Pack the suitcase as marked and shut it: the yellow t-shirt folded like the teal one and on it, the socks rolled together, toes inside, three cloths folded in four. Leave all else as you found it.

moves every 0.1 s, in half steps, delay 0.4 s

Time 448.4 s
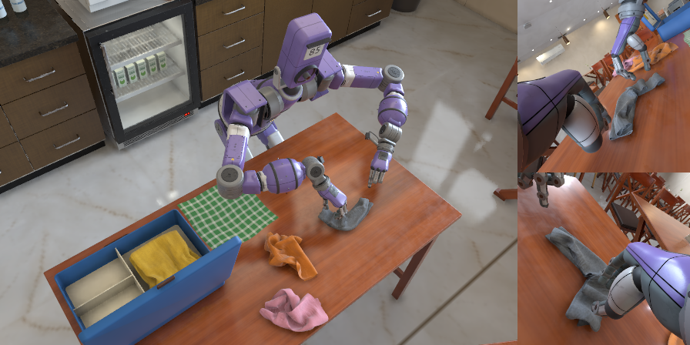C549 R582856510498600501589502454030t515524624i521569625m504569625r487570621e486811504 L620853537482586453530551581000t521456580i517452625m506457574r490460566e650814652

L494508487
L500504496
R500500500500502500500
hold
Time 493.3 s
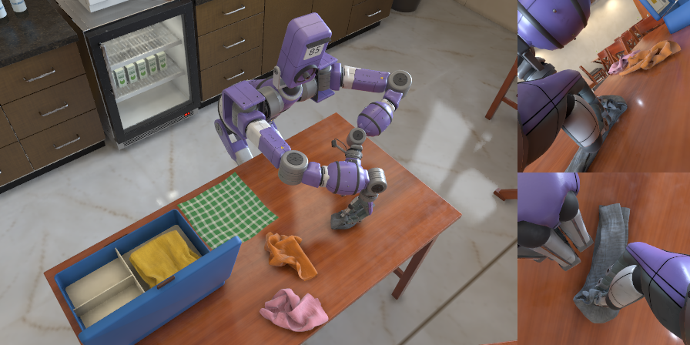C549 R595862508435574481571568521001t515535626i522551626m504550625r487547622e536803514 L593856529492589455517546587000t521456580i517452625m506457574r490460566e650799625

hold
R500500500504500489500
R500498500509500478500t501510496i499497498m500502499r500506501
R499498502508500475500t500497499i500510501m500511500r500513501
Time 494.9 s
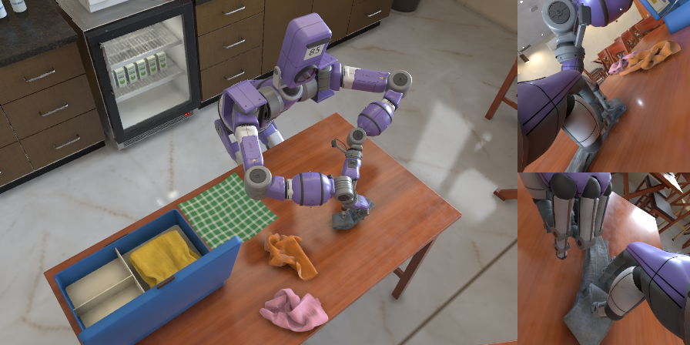C549 R599862509492600497594508534034t515522624i521571625m504571625r487572622e507813504 L593856530492589455517546587000t521456580i517452625m506457574r490460566e650799625

R494496498510498476500
R496498499506498485500
hold
hold
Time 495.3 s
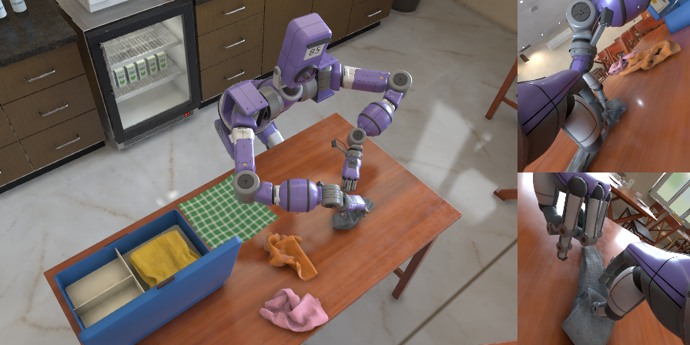C549 R599861509514599506592484536034t515522624i521571625m504571625r487572622e498820505 L593856529492589455517546587000t521456580i517452625m506457574r490460566e650799625

hold
hold
hold
R494494504496504511500t500495500i500505500m500505500r500504500
R489490506492508525500t500490500i500510500m500510500r500510500
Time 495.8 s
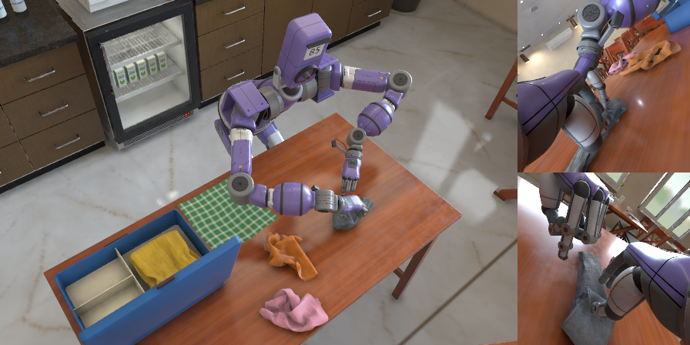C549 R599861509521597508591478536034t515522624i521571625m504571625r487572622e495822505 L593856529492589455517546587000t521456580i517452625m506457574r490460566e650799625

R485490505491508527500t500490500i500510500m500510500r500510500
R483494500490508524500t500493500m500507500e511464494
R478496495493510519500i500503500
R474498496497512512500
R473500493499512508500
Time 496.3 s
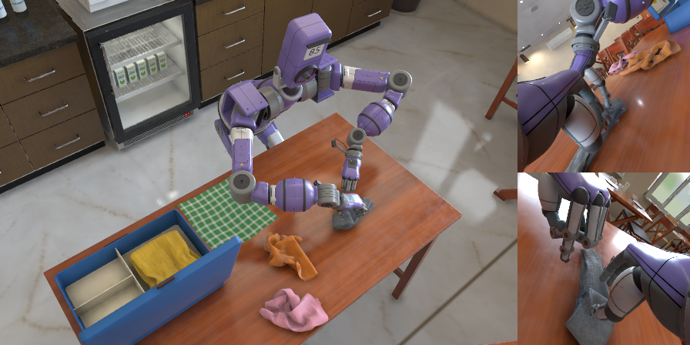C549 R596859510508600503594492533050t515515624i521579625m504580625r487580622e497817504 L593856530492589455517546587000t521456580i517452625m506457574r490460566e650799625

R473502491498512506500
R479506494500510500500
R483512495502506494500
R488516497502504490500
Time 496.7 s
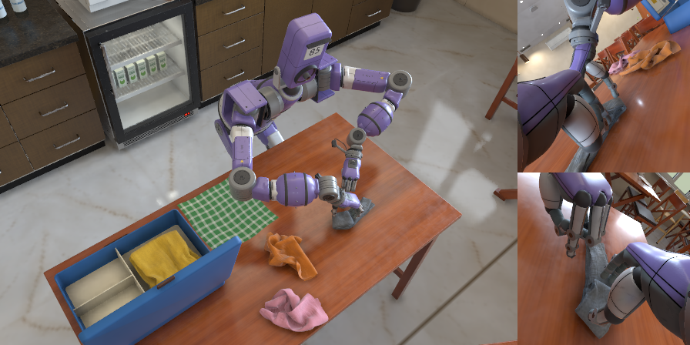C549 R591859509497600499597503525056t515512624i521582625m504582625r487582622e495813504 L593856529492589455517546587000t521456580i517452625m506457574r490460566e650799625

R492518499503504488500
R492516499504502480500
R494514498504500474500
R494512498506500470500
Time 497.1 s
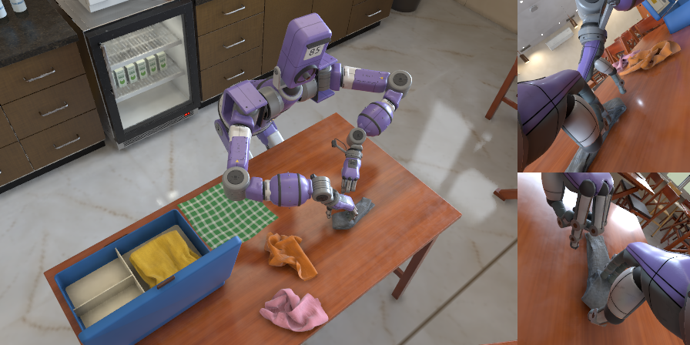C549 R587861508500600500598500519056t515512624i521582625m504582625r487582622e490814504 L593856529492589455517546587000t521456580i517452625m506457574r490460566e650799625

R496510500505500472500
R498506499503500482500
hold
hold
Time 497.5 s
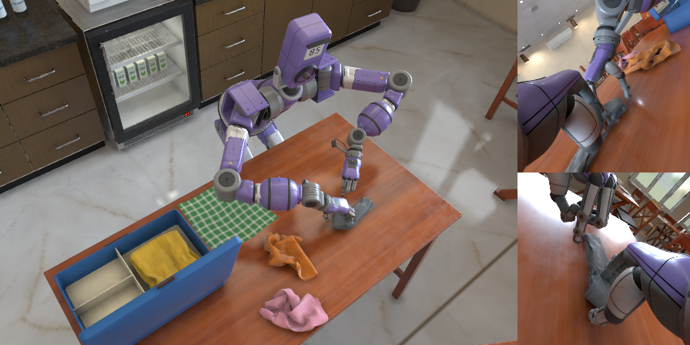C549 R586864507518598503597481518056t515512624i521582625m504582625r487582622e481819506 L593856529492589455517546587000t521456580i517452625m506457574r490460566e650799625

R506506500t500504500i500497500m500497500r500497500
R510506502t500506500i500495500m500495500r500495500
R510506502501500498500m500495500r500495500
R508506501501500496500t500505500i500495500m500495500r500495500
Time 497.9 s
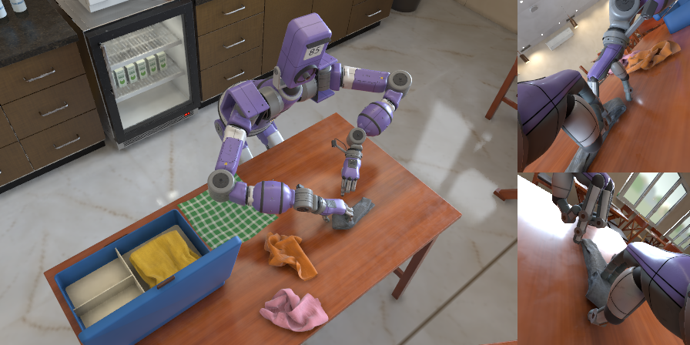C549 R586864507526596505595473518057t515511624i521582625m504582625r487582622e478821508 L593856530492589455517546587000t521456580i517452625m506457574r490460566e650799625

R506504502502500494500t500504500i500495500m500495500r500495500
R507506503500500494500i500495500m500495500r500495500
R507506503500500494500t500503500i500495500m500495500r500495500
R506506502503500493500t500503500i500495500m500495500r500495500
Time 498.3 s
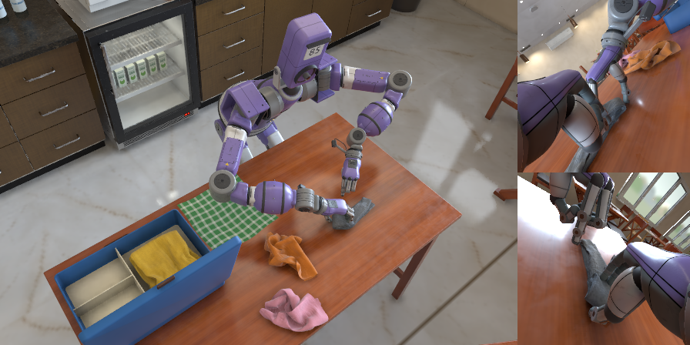C549 R588865508527596505594472517047t515516624i521577625m504577625r487577622e479822507 L593856530492589455517546587000t521456580i517452625m506457574r490460566e650799625

R506506500503500493500t500504500i500495500m500495500r500495500
R506506500501500492500i500495500m500495500r500495500
R507506503502500490500t500503501i500495500m500495500r500495500e497506503
R506506502502500490500t500503501i500495500m500495500r500495500
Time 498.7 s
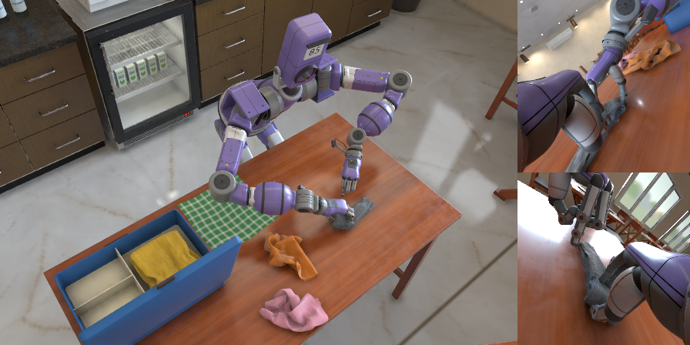C549 R589865508532595506593468517038t515519624i521572625m504572625r487572622e479823508 L593856530492589455517546587000t521456580i517452625m506457574r490460566e650799625

R506506502502500490500t500503501i500495500m500495500r500495500
R506508502503500488500t500504500i500494500m500495500r500495500
R506508502503498486500t500505500i500494500m500495500r500495500
R504508501503498486500t500505500i500494500m500495500r500495500
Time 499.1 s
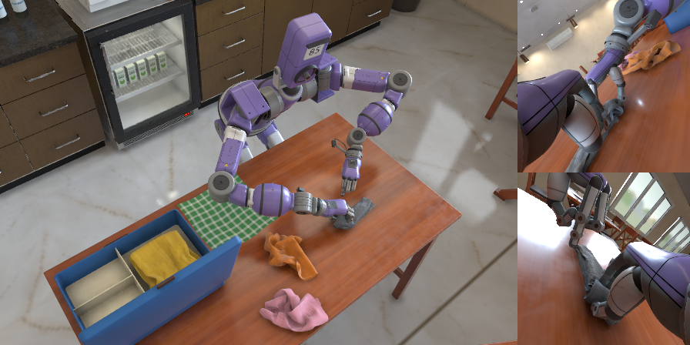C549 R591864508539592507590461516026t515524624i521565626m504565625r487565622e478824508 L593856530492589455517546587000t521456580i517452625m506457574r490460566e650799625

R504506501502500490500i500494500m500495500r500495500
Rt500504500i500493499m500494499r500494500
Rt500505500i500492499m500494499r500494500
Ri500492499m500494500r500494500
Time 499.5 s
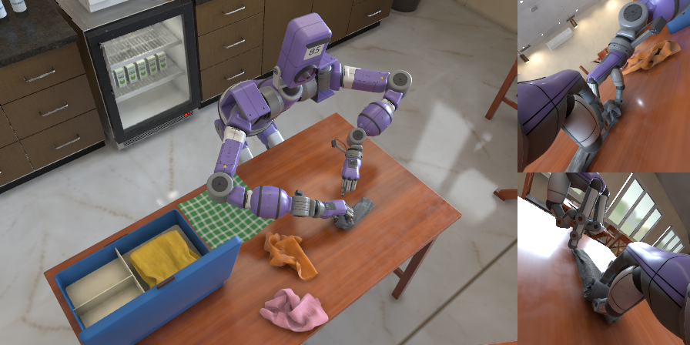C549 R592865508547588509586452516014t515530624i521559626m504559626r487559622e476828510 L593856530492589455517546587000t521456580i517452625m506457574r490460566e650799625

Rt500501500i500492499m500494500r500494500
Ri500496499m500493499r500494499
Rt500504499i500494498m500496498
Rt500510498i499492498m500496498
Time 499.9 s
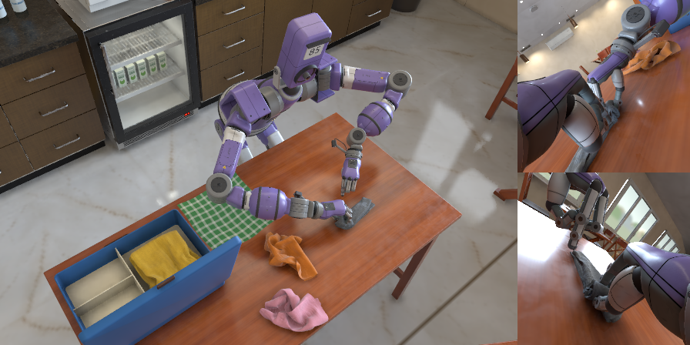C549 R592865508549587509585450516009t515531625i521555627m504555626r487552622e476829511 L593856530492589455517546587000t521456580i517452625m506457574r490460566e650799625

Rt501514497i499490497m501496497
Rt501516496i498489496m501494497
Rt501517495i499489496
hold
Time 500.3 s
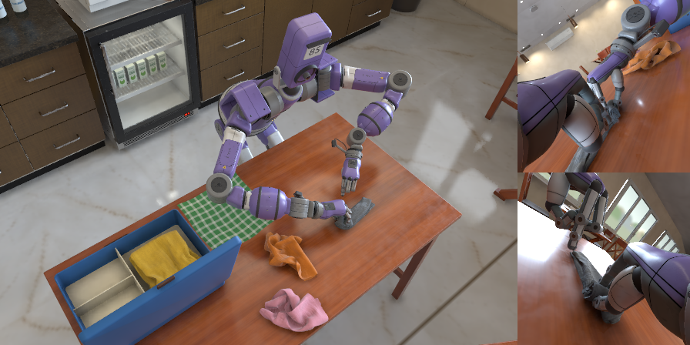C549 R592865508549587509585450516008t515531625i522554627m504553627r487548622e476829511 L593856530492589455517546587000t521456580i517452625m506457574r490460566e650799625

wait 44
R504498501499498508500 L503500503500498500500
R506492502497498518500 L506500507
R506486502497496524500 L509500510500496500500
R506482502494496530500 L511500511502496501500
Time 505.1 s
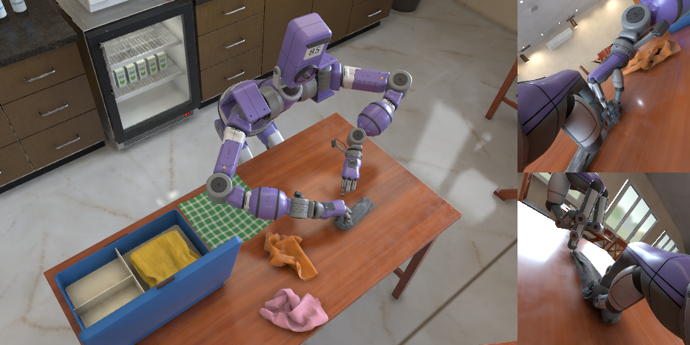C549 R592865508549587509585450516006t515532625i522553626m504553627r487548622e476829511 L593856530492589455517546587000t521456580i517452625m506457574r490460566e650799625

R508484501492494531500e542458480 L511500511502496501500
R508486501492494531500 L511500511500496500500
R507488503492494531500 L508500512501496498500
R507490503491492533500 L508500512501496498500
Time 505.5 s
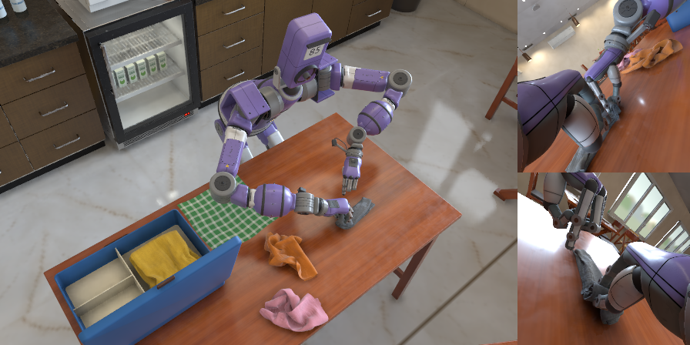C549 R592862509533594507592466519006t515532625i522553626m504553627r487547622e481823507 L595856531493589455514545588000t521456580i517452625m506457574r490460566e651799627

R509492504491492533500 L511500511502496501500
R509494504492492531500 L511500511502496501500
R509496504492492529500 L508500512500496500500e499494508
R509496506490492530500 L508500512500496500500e500496511
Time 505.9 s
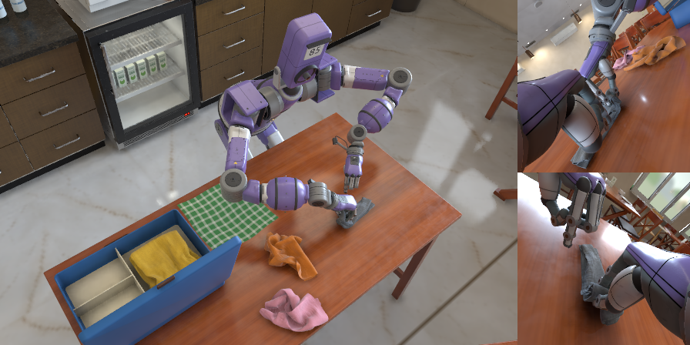C549 R593860509510600502596490526006t515532625i522552626m504553627r487547621e492815504 L597856534495589456512545589000t521456580i517452625m506457574r490460566e651799630

R510498506490490530500 L511500511500496500500
R512496507489490528500 L513500512502496501500
R512498507488490530500 L510500513502496501500
R512500507488490530500 L510500513500496500500
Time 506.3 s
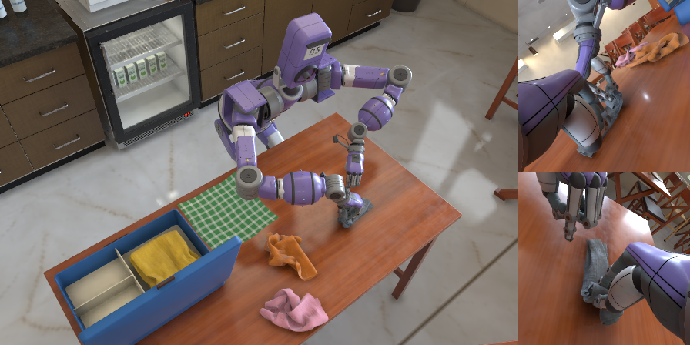C549 R594859510486599495594515531006t515532625i522552626m504553626r487547621e505810504 L599856537496590456509544589000t521456580i517452625m506457574r490460566e651799633

R514500508488490530500 L510500513501496498500
R514500508488490530500e566476524 L512500513501496498500
R511502509487488527500 L513500512500494500500
R513504510485486526500 L511498511
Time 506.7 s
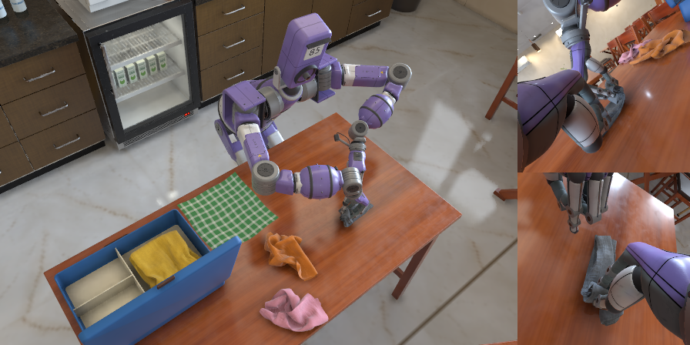C549 R596859511465593485585538536005t515532625i522552626m504552626r487547621e519805506 L602856539497590456506544590000t521456580i517452625m506457574r490460566e652799637

R513506510485486526500 L510498513502496501500
R515506510485486526500 L510500513502496501500
R514508512486486524500 L509500510500496500500
R516510513484486524500 L509500510500496500500
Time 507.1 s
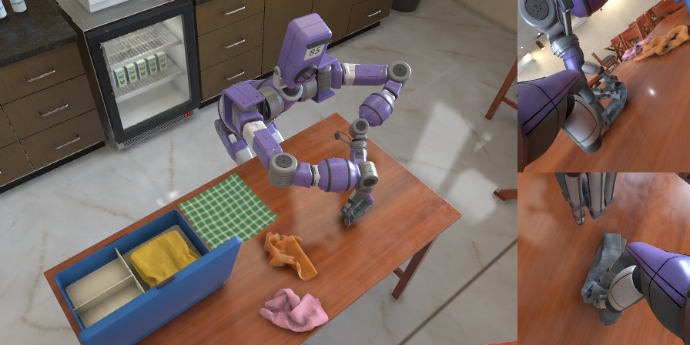C549 R598859512449581472572558538005t515532625i522552626m504552626r487547621e534801512 L604856542499590457503543590000t521456580i517452625m506457574r490460566e652799640

R516512513485488520500 L508500507
R513512512490492513500 L505500504500498500500
R506508507495496507500
hold
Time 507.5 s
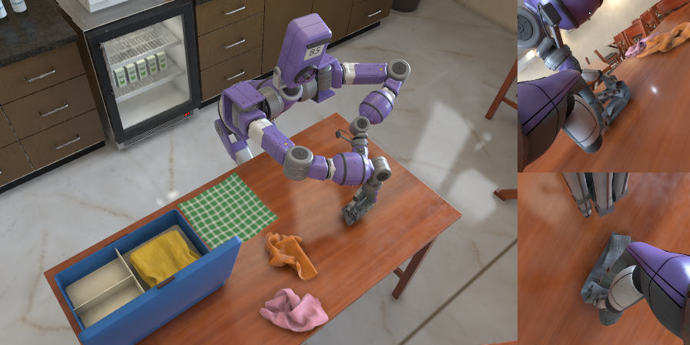C549 R600860514439568460557573538005t515532625i522552626m504552626r487547621e543801518 L606856544500590457500543590000t521456580i517452625m506457574r490460566e652800643

L500500500
hold
hold
hold
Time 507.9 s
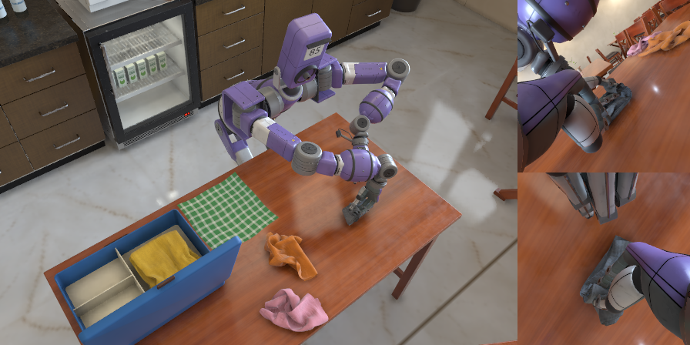C549 R602861515436560453548580535005t515532625i522552626m504552626r487547621e551802525 L607856545500590457499543590000t521456580i517452625m506457574r490460566e652800645

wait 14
R502498501506500491500
R504496501512500486500
R502496501514498482500 L500500500
R503498503514498482500e467496476
R504500506514498482500
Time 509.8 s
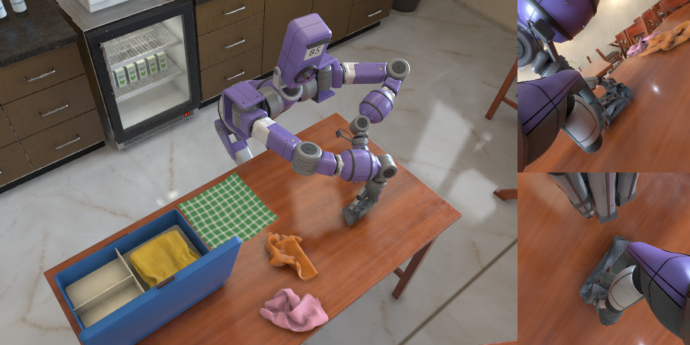C549 R603861516437563454551578537005t515532625i522552626m504552626r487547621e550802524 L607856545500590457499543590000t521456580i517452625m506457574r490460566e652800645

R507502505513498484500
R505504504509498489500
hold
hold
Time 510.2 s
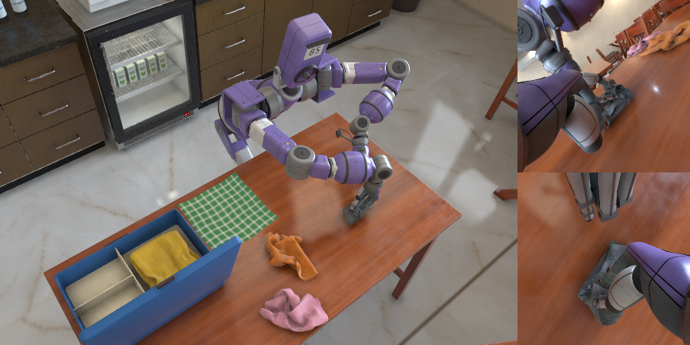C549 R604861517447575460560566545005t515532625i522552626m504552626r487547621e544802519 L607856545500590457499543590000t521456580i517452625m506457574r490460566e652800645

hold
R498498499504500495500
R500498500509500489500t500511496i498495498m500499498r500505501
R500498500513500484500t500500498i499508500m500510499r500511501
R502498501514500482500t500490499i499517500m500515499r500523501
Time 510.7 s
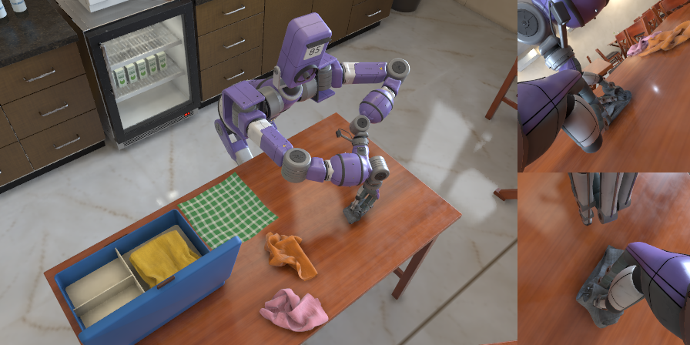C549 R605862517451579463563561548005t515532625i522552626m504552626r487547621e542803517 L607856545500590457499543590000t521456580i517452625m506457574r490460566e652800645

R504500501514500482500t500487500i499519500m500519500r500521500
R504500501514500482500t500487501i499517499m500514500r501515499
R503500503514500482500t500494500i500508499m500507500r501507499
R503500503514500482500t500499500i500502499e471510486
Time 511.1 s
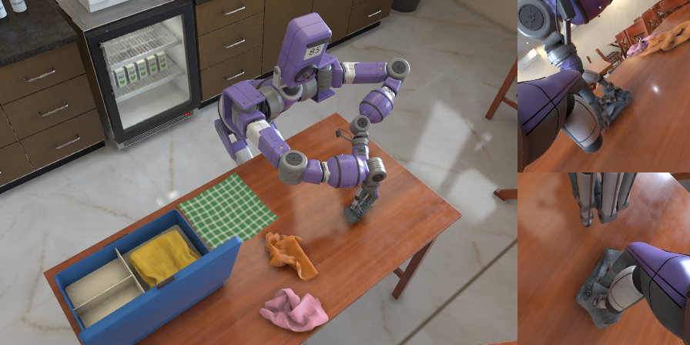C549 R605861517459586469568552552010t515532624i521556626m504558625r487554622e536805514 L607856545500590457499543590000t521456580i517452625m506457574r490460566e652800645

R504498501514500482500r500502500
R504498501514500482500
R503498503514500482500
R501498503514500482500
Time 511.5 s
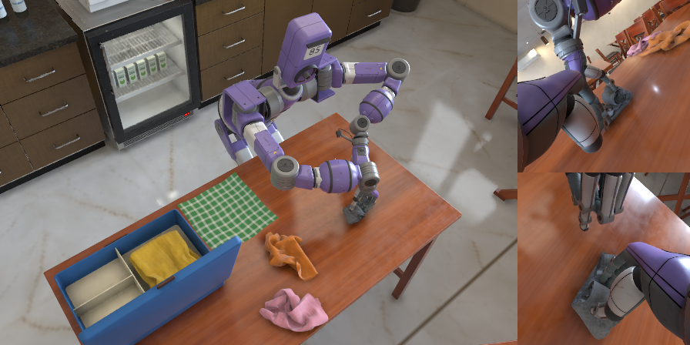C549 R606862519471593478574536557040t515519624i521574625m504574625r488573621e530807511 L607856545500590457499543590000t521456580i517452625m506457574r490460566e652800645

R500498500516500481500
R502496501517500479500
R500496500517500479500
R497496497517500479500
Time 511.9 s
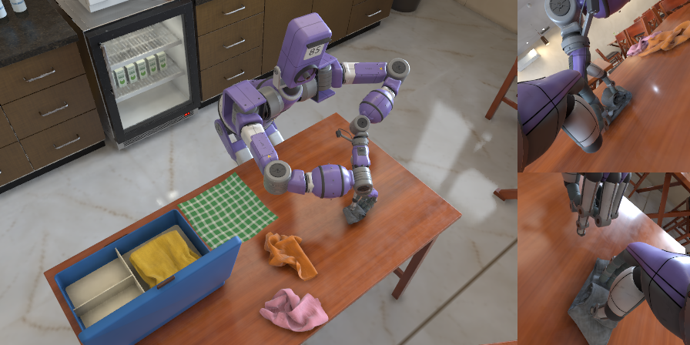C549 R608861519485598488578519560039t515520624i521573625m504574625r488574621e524811508 L607856545500590457499543590000t521456580i517452625m506457574r490460566e652800645

R495496496515500478500
R495496496515500478500
R496496499510500487500
hold
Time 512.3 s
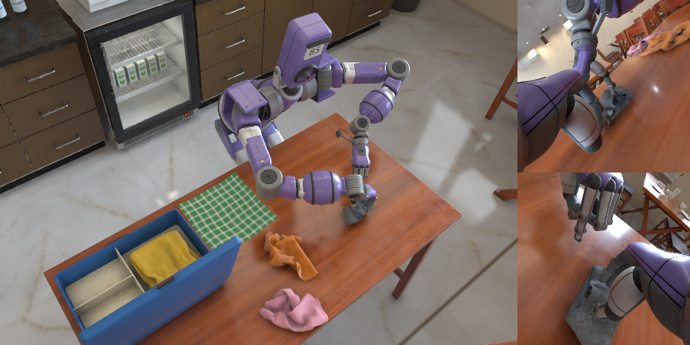C549 R608860520501600500579499561039t515520624i521573625m504574625r488574621e517817507 L607856545500590457499543590000t521456580i517452625m506457574r490460566e652800645

R502500501
hold
hold
hold
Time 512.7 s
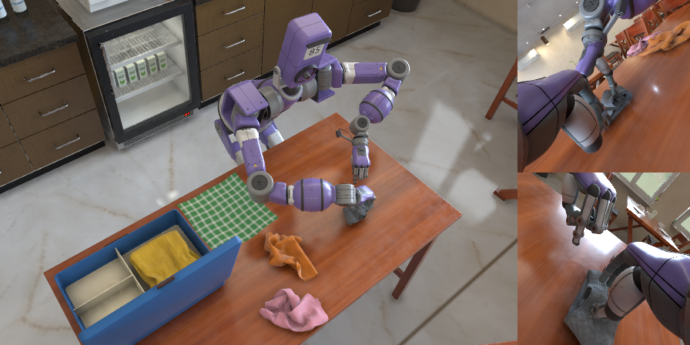C549 R608859519513599509578485560039t515520624i521573625m504574625r488574621e512821507 L607856545500590457499543590000t521456580i517452625m506457574r490460566e652800645

R496490499495502507500t500496500i500504500m500504500r500504500e502478494
R491482494490504513500t500490500i500510500m500510500r500510500
R487482488490504513500t500487500i500513500m500513500r500513500
R484490487494504510500r500510500
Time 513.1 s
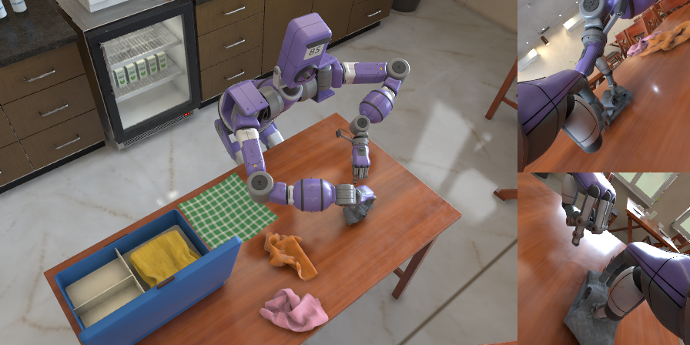C549 R608859520513599509578485560039t515520624i521573625m504574625r488574621e512821507 L607856545500590457499543590000t521456580i517452625m506457574r490460566e652800645

R479494483494504509500t500494500
R477498482494504509500
R479500483
R480502485499504502500
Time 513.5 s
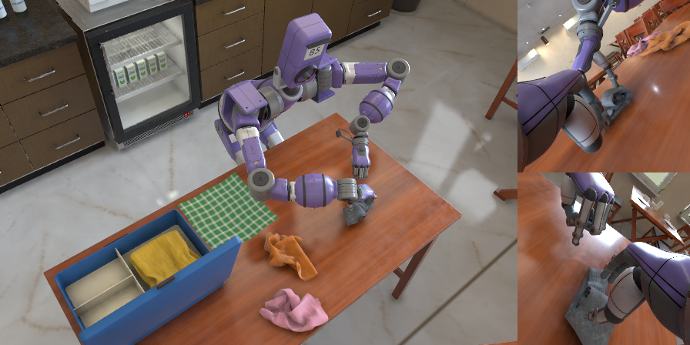C549 R605856517504600503581495558062t515509624i521586625m504586625r488586622e512815506 L607856545500590457499543590000t521456580i517452625m506457574r490460566e652800645

R483508489503504497500
R486516492506504491500
R491520496507504488500
R493520495510504485500
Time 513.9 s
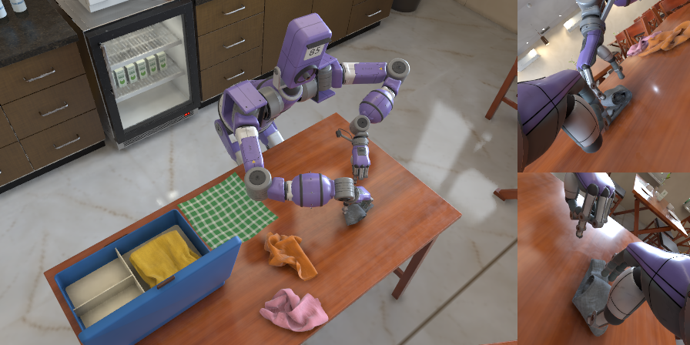C549 R600856514500600500583500556066t515506624i521587625m504587625r488587622e509814505 L607856545500590457499543590000t521456580i517452625m506457574r490460566e652800645

R495518496513502479500
R496518499516500476500
R498518499518500473500e470538510
R499516497517500474500
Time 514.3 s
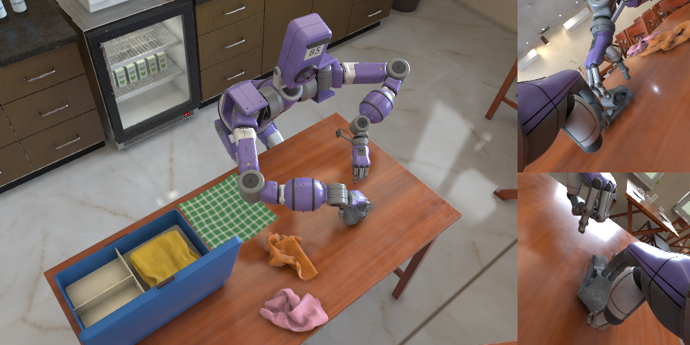C549 R598860513509599506584490553066t515506624i521587625m504587625r488588622e503819505 L607856545500590457499543590000t521456580i517452625m506457574r490460566e652800645

R498508499509500484500
hold
hold
hold
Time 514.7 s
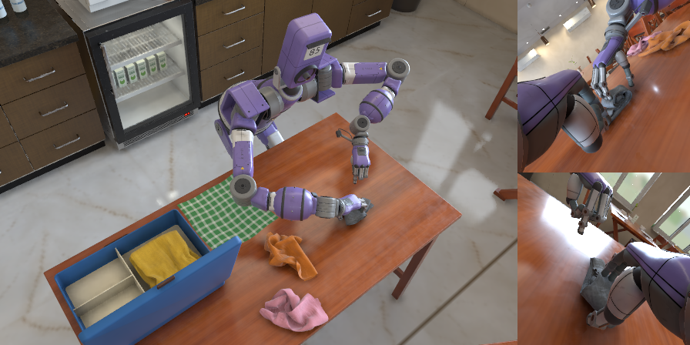C549 R599863512527595518580468551066t515506624i521587625m504587625r488588622e497827507 L607856545500590457499543590000t521456580i517452625m506457574r490460566e652800645

R504506501t500506500i500495500m500495500r500495500
R505506504
R507506505503500499500i500495500m500495500r500495500
R507506505t500505500i500495500m500495500r500495500
R507506505501500496500t500504500i500495500m500495500r500495500
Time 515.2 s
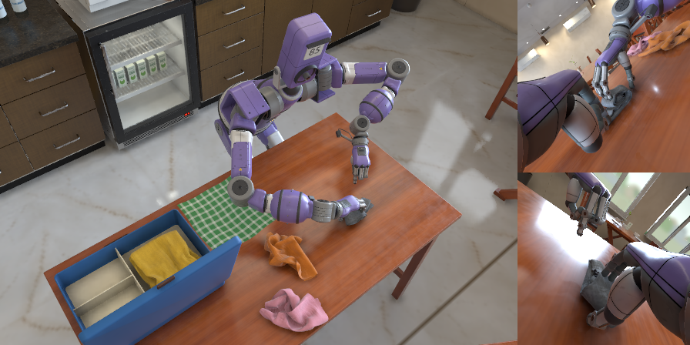C549 R599863512530594518579465550065t515507624i521586625m504586625r488587622e496828507 L607856545500590457499543590000t521456580i517452625m506457574r490460566e652800645

R507506505501500496500t500504500i500495500m500495500r500495500
R507506505503500497500t500504500i500495500m500495500r500495500
R507506505503500497500t500504500i500495500m500495500r500495500
R507506505502500494500t500504500i500495500m500495500r500495500
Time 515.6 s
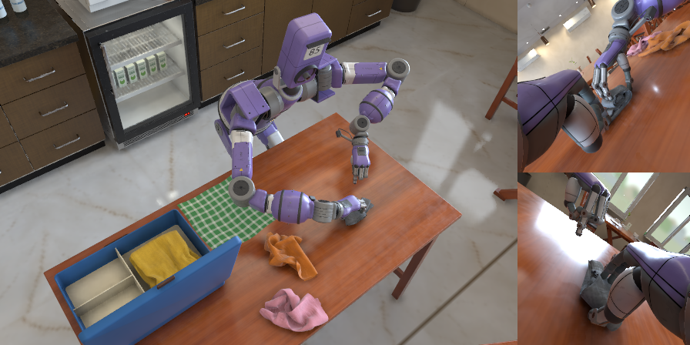C549 R600864513531593519579463550051t515514624i521579625m504579625r488580622e496829507 L607856545500590457499543590000t521456580i517452625m506457574r490460566e652800645

R507506505502500494500t500503500i500495500m500495500r500495500
R507504505504498495500t500503500i500495500m500495500r500495500
R507504505t500503501i500495500m500495500r500495500
R507506505503500497500t500503501i500495500m500495500r500495500
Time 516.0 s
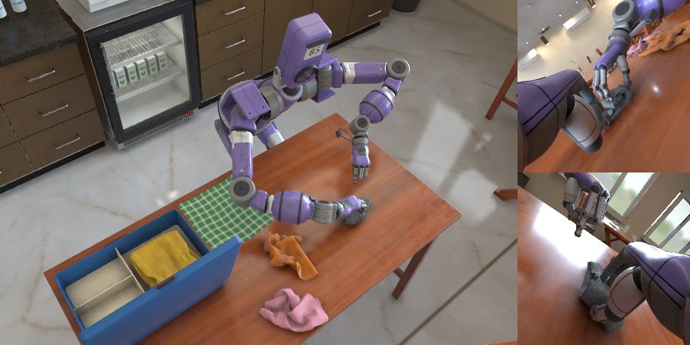C549 R601864514534592521578460549040t515519624i521573625m504574625r488574622e497831508 L607856545500590457499543590000t521456580i517452625m506457574r490460566e652800645

R507506505502500494500t500503500i500495500m500495500r500495500
R505506504502500494500t500504500i500495500m500494500r500495500
R505506504504500495500t500505500i500495500m500494500r500495500
R507506505505500493500i500494500m500494500r500495500
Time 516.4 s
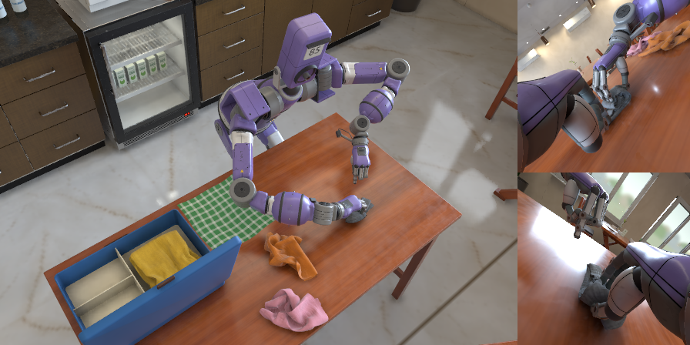C549 R602864515536590523576457548030t515523624i521568625m504568626r488568622e497832509 L607856545500590457499543590000t521456580i517452625m506457574r490460566e652800645

R507504505505500493500t500504500i500494500m500494499r500495500
R503504503504500495500t500504500i500494500m500493499r500495500
Rt500505500i500493499m500494499r500495500
Rt500505500i500492499m500494499r500495500
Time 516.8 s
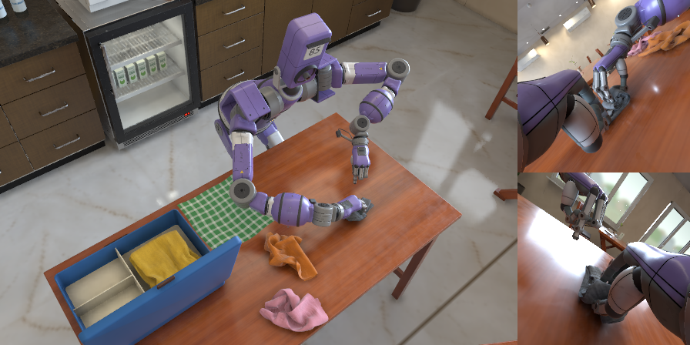C549 R604864516540588525574452547020t515528624i521562626m504562626r488562622e497835510 L607856545500590457499543590000t521456580i517452625m506457574r490460566e652800645

Rt500501500i500492499m500493499r500494500
Ri500492499m500493499r500494500
Ri500496499m500493499r500494499
Rt500507498i500494498m500497498r500494499
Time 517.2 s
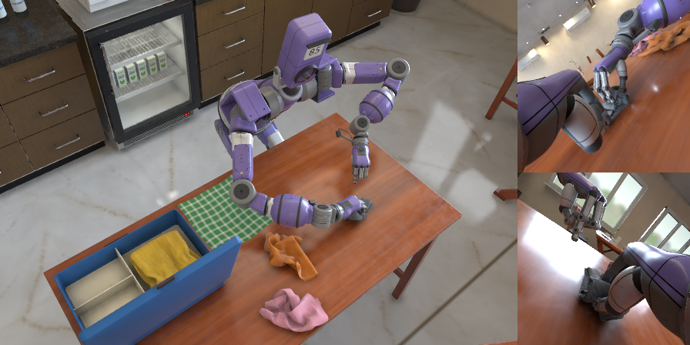C549 R604864516543586527573450546014t515529625i521558626m504558626r488556622e497836510 L607856545500590457499543590000t521456580i517452625m506457574r490460566e652800645

Rt500513497i499492497m500496497
Rt500517496i499490497m501495497
Ri499490496
Rt500515496
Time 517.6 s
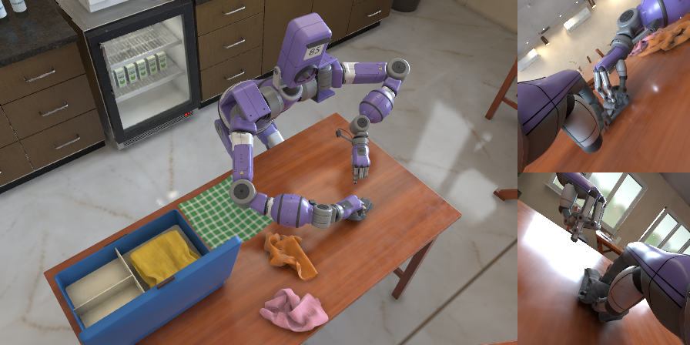C549 R604864516543586527573450546013t516528625i521555627m504555627r487550622e497836510 L607856545500590457499543590000t521456580i517452625m506457574r490460566e652800645

Rt500515496
hold
hold
hold
hold
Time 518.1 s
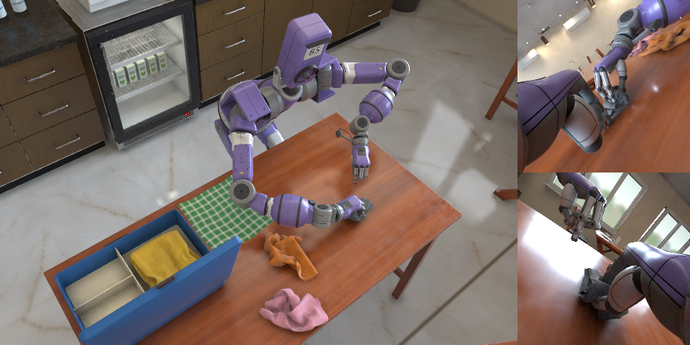C549 R604864516543586527573450546010t516531625i522555626m504555626r487549622e497836510 L607856545500590457499543590000t521456580i517452625m506457574r490460566e652800645

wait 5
R502500501498498506500
R502494501494498509500
R503488503493498512500
R501480503491498516500
R502474501488498519500e515454484
R504470501485498520500i499490497e521448485
R503466503484496524500e529446486
